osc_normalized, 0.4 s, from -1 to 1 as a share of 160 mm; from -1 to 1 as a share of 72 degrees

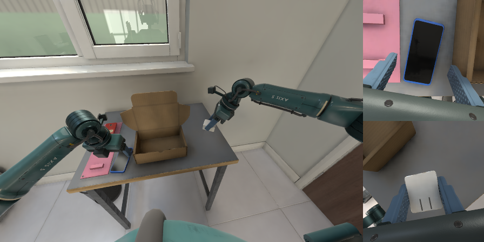R 527 -219 820, 22 39 -90, 86 -51 -1, 43. L 472 178 773, 28 -5 -96, -18 -98 0, 80. Base. Camera 114 -16 1185, 77 -14 -62, -18 -98 0

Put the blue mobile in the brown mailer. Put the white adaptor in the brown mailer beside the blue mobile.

[0.000, 0.000, 0.000, 0.000, 0.000, 0.000, 0.39, 0.072, -0.013, -0.284, 0.000, 0.000, 0.000, -0.29, 0.000, 0.000, 0.000]
